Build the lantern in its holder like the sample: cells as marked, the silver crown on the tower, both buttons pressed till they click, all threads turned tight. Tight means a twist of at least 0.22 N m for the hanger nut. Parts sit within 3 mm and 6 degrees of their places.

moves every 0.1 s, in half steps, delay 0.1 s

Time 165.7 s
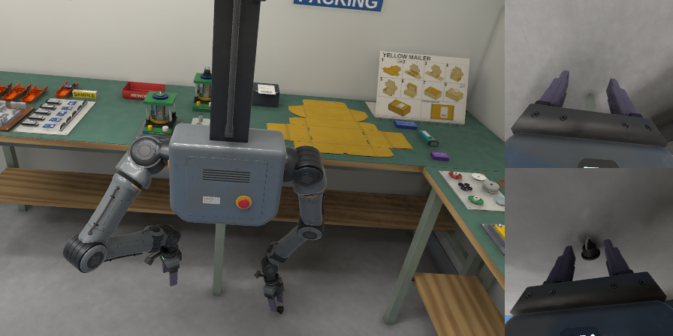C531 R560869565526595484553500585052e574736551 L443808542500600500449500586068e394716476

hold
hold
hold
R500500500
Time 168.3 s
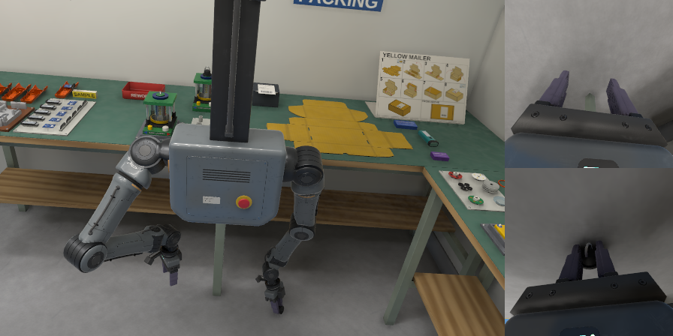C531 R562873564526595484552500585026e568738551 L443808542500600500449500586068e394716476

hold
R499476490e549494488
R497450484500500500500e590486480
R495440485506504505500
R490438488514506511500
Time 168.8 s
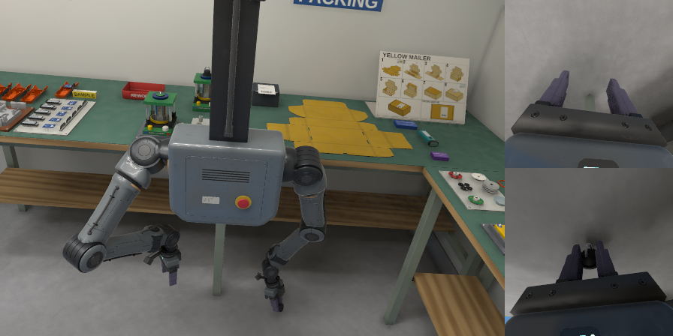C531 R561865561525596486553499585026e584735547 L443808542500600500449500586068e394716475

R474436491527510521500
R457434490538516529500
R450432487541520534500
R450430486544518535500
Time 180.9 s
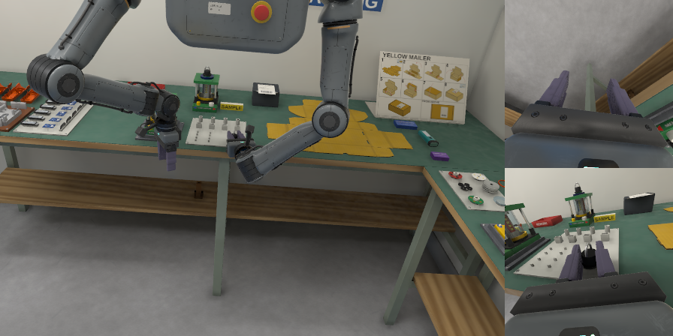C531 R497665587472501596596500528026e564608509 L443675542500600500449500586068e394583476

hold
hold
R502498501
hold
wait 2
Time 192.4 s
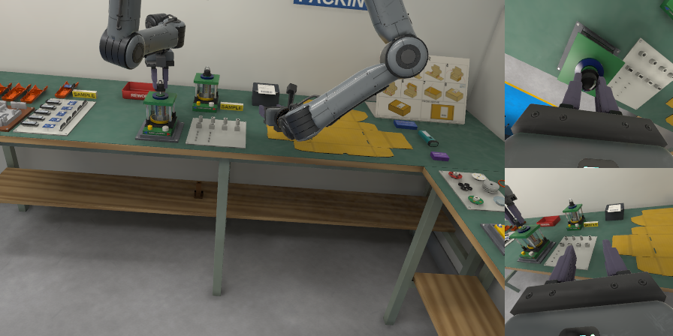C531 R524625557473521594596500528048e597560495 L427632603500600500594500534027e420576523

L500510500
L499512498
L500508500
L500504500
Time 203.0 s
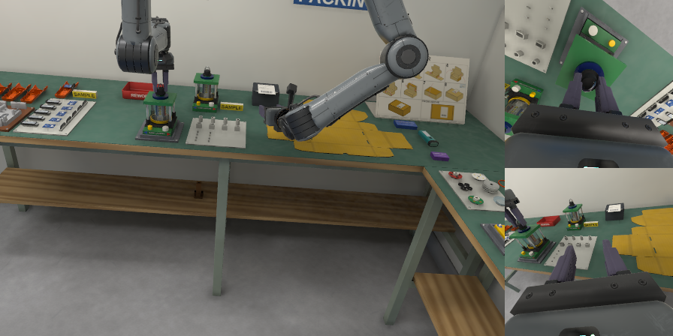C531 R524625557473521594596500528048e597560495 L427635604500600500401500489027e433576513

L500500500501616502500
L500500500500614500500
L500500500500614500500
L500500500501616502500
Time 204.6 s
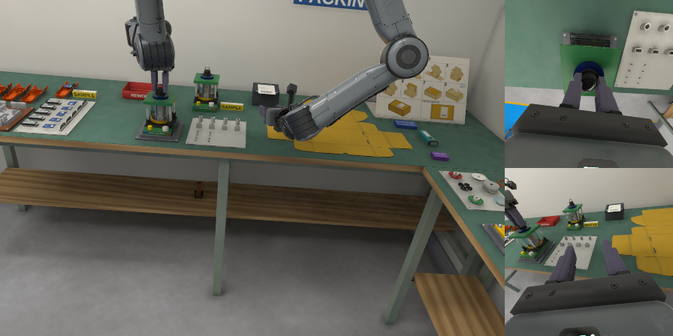C531 R524625557473521594596500528048e597560495 L427635604500600500594500467027e441576526

hold
L498500501500504500500
hold
L500500500500500500510
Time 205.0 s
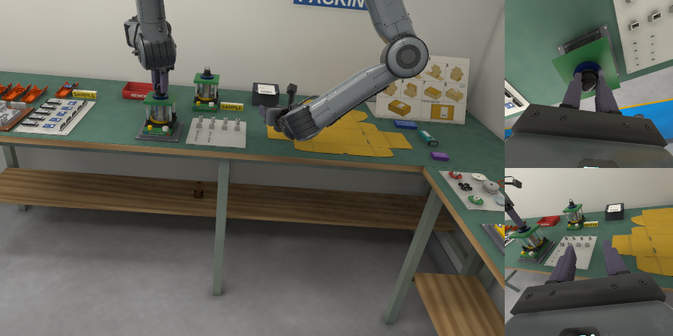C531 R524625557473521594596500528048e597560495 L427635604500600500584500446027e441576526

L500500500500500500509
hold
hold
L500500500500496500500
L500500500500460500500
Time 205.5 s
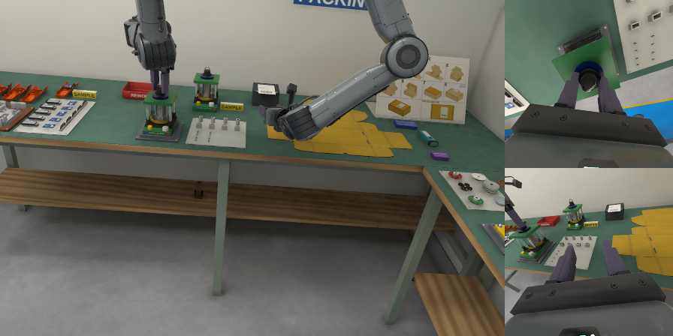C531 R524625557473521594596500528048e597560495 L427635604500600500585500447036e441576526

L500500500500414500500
L500502500500390500500
L500500500500384500500
L500500500500384500500
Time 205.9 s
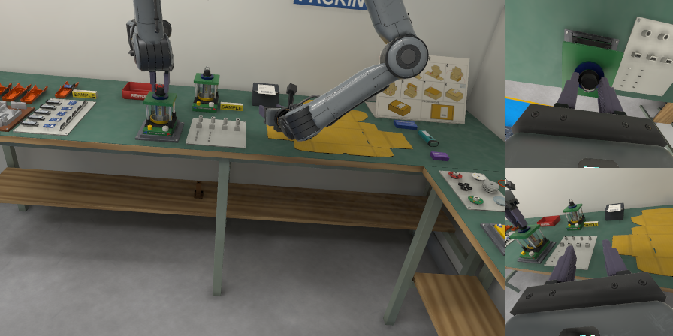C531 R524625557473521594596500528048e597560495 L427635604500600500598500521036e439576521

L500500500500384500500
L500500500501384502500
L500500500501386502500
L500500500500386500500
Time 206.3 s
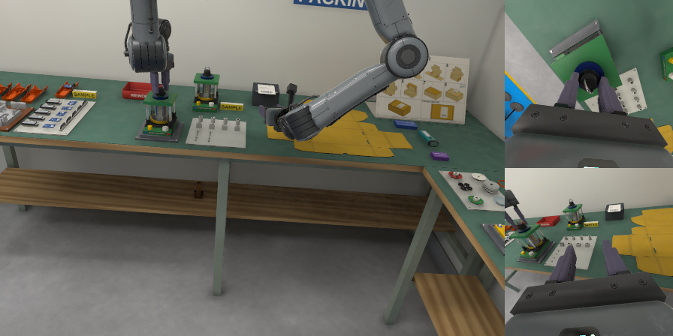C531 R524625557473521594596500528048e597560495 L427635604500600500544500590036e437576517

L500500500500384500500
L500500500500384500500
L500500500501384502500
L500500500501384502500
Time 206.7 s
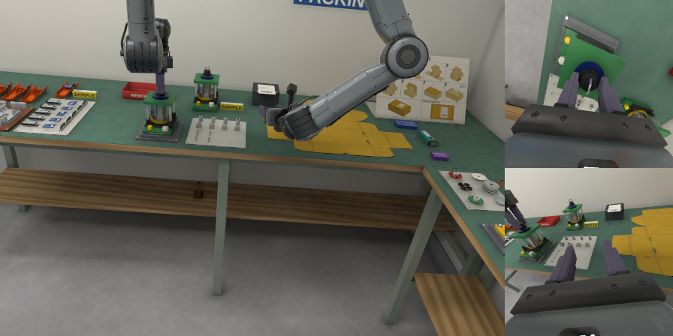C531 R524625557473521594596500528048e597560495 L427635604500600500457500590036e434576514

L500500500500384500500
L500500500500386500500
L500500500500386500500
L498500501500384500500
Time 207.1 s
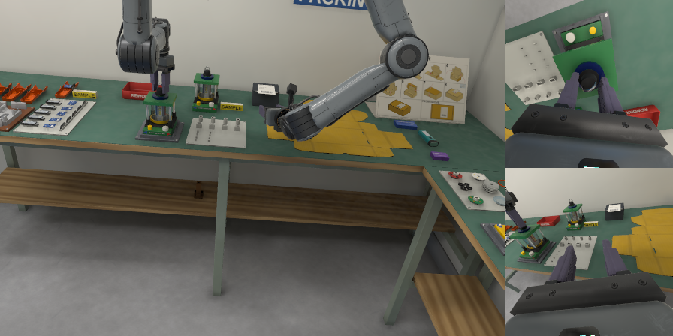C531 R524625557473521594596500528048e597560495 L427635604500600500403500523036e432576514

L500500500500384500500
L500500500501384502500
L500500500501384502500
L500500500500386500500e485502521
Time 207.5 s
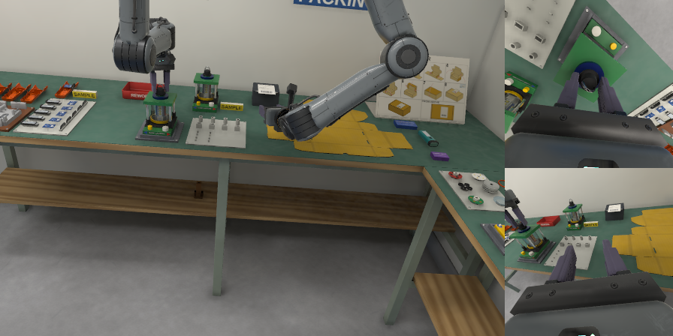C531 R524625557473521594596500528048e597560495 L427635604499600500422500438036e429576516

L500500500500386500500
L500500500500384500500
L500500500500384500500
L500500500500386500500
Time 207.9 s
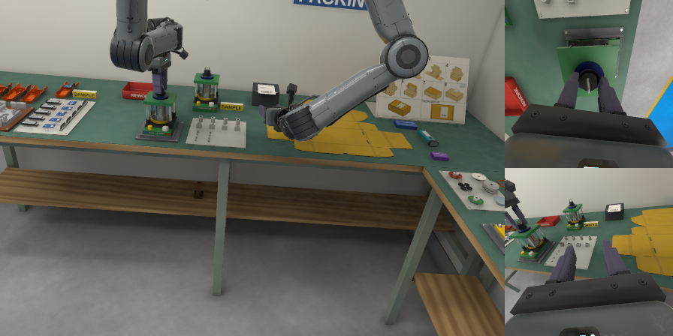C531 R524625557473521594596500528048e597560495 L427635604500600500500500400036e426576521

L498500501500386500500
L500500500500384500500e494500508
L500500500500386500464e499500496
L499500498500424500500
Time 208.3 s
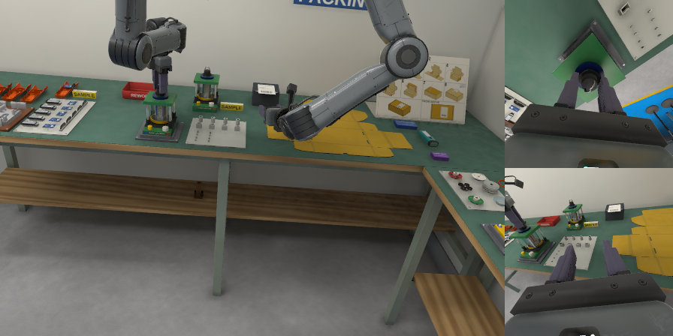C531 R524625557473521594596500528048e597560495 L427635604500600500577500437036e425577523

L500500500500472500500
L501500502
hold
hold
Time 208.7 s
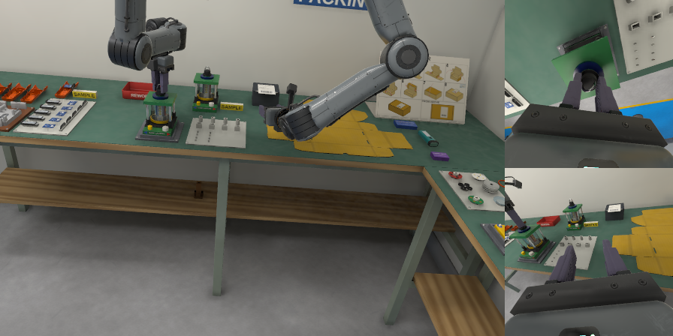C531 R524625557473521594596500528048e597560495 L427635604500600500585500447027e424576524

L500500500500504500500
L500500500500540500500
L500500500500588500500
L500500500500610500500
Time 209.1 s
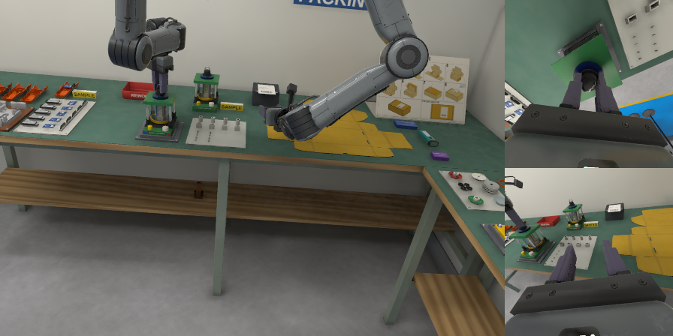C531 R524625557473521594596500528048e597560495 L427635604500600500562500422027e426577522

L500500500500616500500
L500500500500616500500
L500500500500616500500
L500500500500616500500
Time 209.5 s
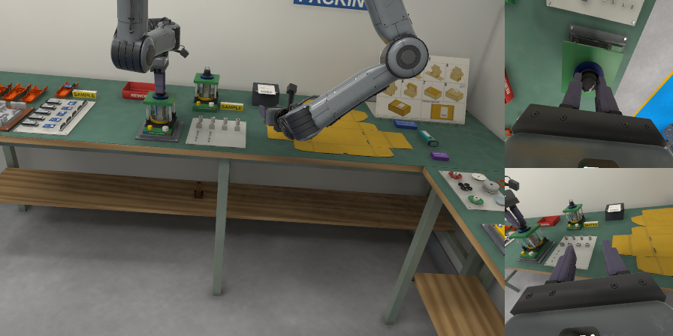C531 R524625557473521594596500528048e597560495 L427635604500600500478500402027e429576517

L500500500500616500500
L500500500500616500500
L500500500500616500500
L500500500500614500500
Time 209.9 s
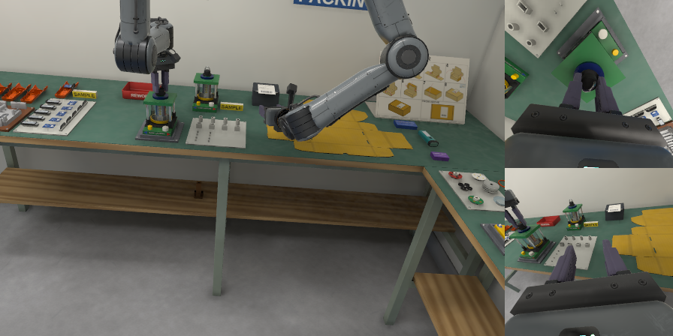C531 R524625557473521594596500528048e597560495 L427635604500600500410500457027e431576514

L500500500500616500500
L500500500500616500500
L500500500500616500500
L500500500500616500500
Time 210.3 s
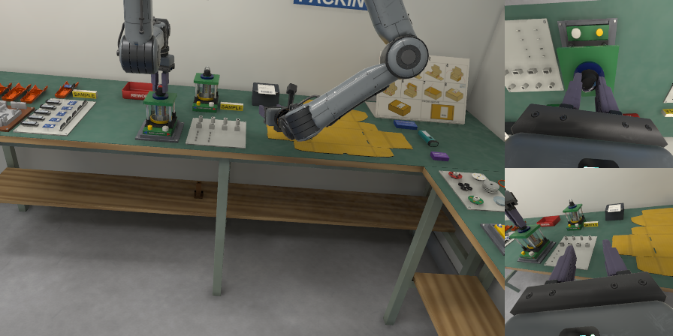C531 R524625557473521594596500528048e597560495 L427635604500600500410500543027e434576514

L500500500500616500500
L500500500500616500500
L500500500500616500500
L500500500500616500500
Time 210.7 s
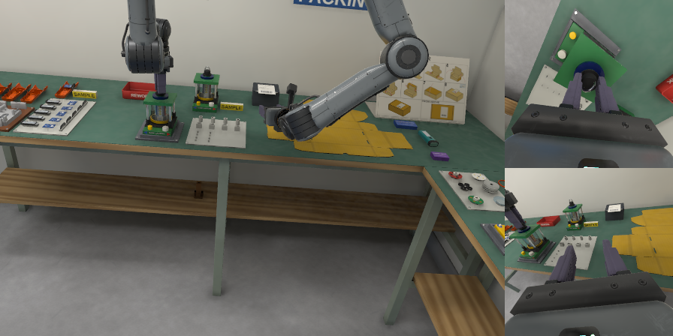C531 R524625557473521594596500528048e597560495 L427635604500600500478500598027e437576516

L498500501500616500500
L498500501500616500500
L500500500500614500500
L500500500500614500500
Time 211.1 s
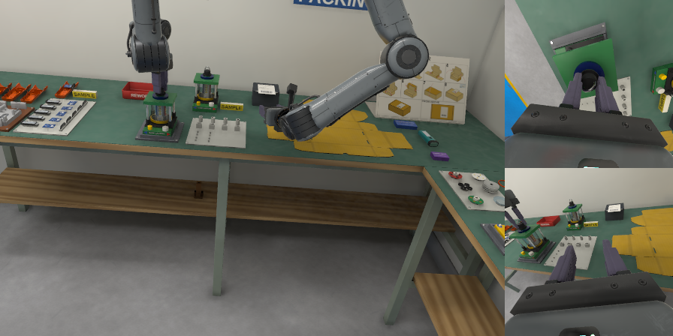C531 R524625557473521594596500528048e597560495 L427635604500600500562500578027e439577520

L498500501500616500500
L498500501500616500500e499500519
L498500501500616500500e496500507
L498500501500616500500e497502505
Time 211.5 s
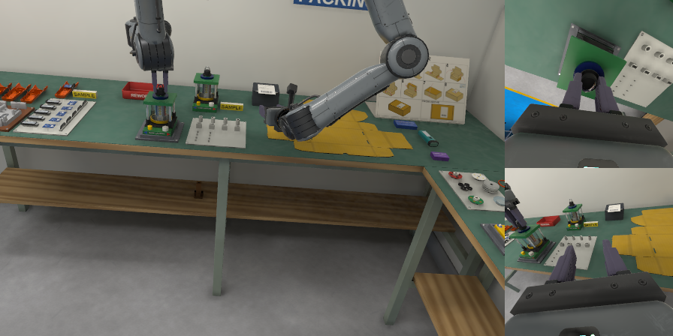C531 R524625557473521594596500528048e597560495 L427635604500600500600500500027e440576525

L500502500500612500500
L500500500500576500500e500502506
L500500500500528500500
hold
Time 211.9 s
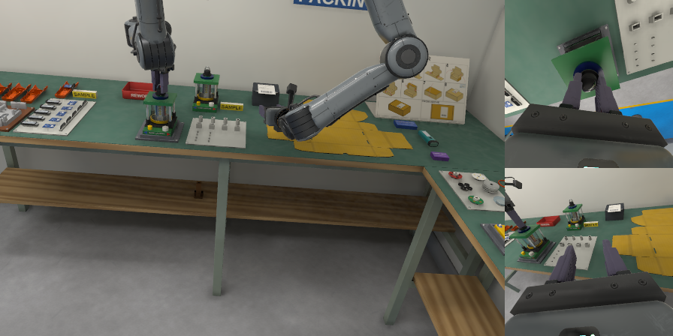C531 R524625557473521594596500528048e597560495 L427635604500600500584500446027e440576526

hold
L500500500500500500510
L500500500500500500509
hold
hold
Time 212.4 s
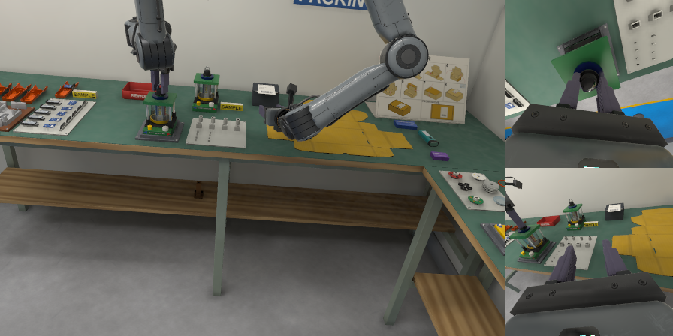C531 R524625557473521594596500528048e597560495 L427635603500600500584500446037e440576526

L501500502500482500500
L501500502500436500500
L500500500500400500500
L499500498500390500500
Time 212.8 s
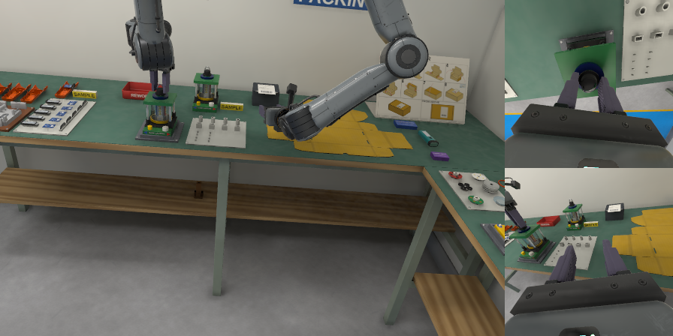C531 R524625557473521594596500528048e597560495 L427635604500600499599500487036e439576523

L499500498501388502500
L500500500501388502500
L500500500502388499500
L500500500502386499500
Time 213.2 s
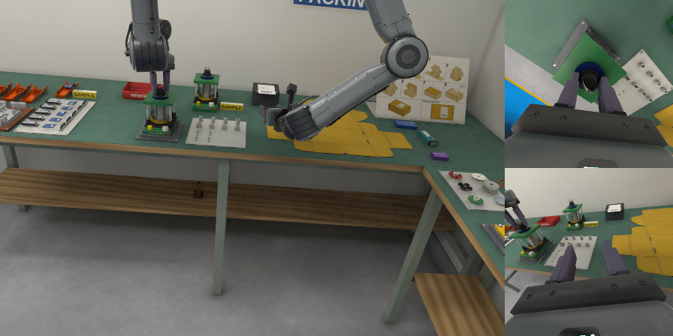C531 R524625557473521594596500528048e597560495 L427635604500600500574500568036e437576518

L500500500500386500500
L498500501500388500500
L500500500500388500500
L500500500500388500500
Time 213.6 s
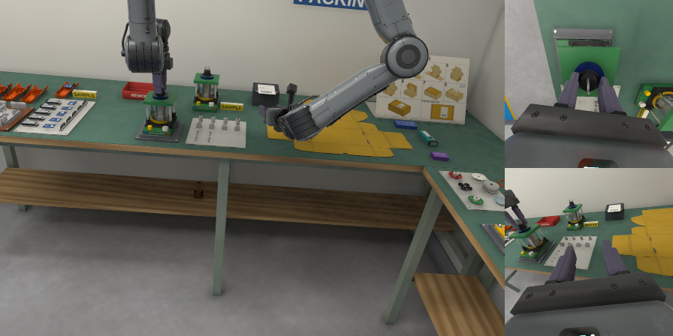C531 R524625557473521594596500528048e597560495 L427635604500600500495500600036e436576514

L500500500501388502500
L500500500501388502500
L500500500500388500500
L500500500500388500500
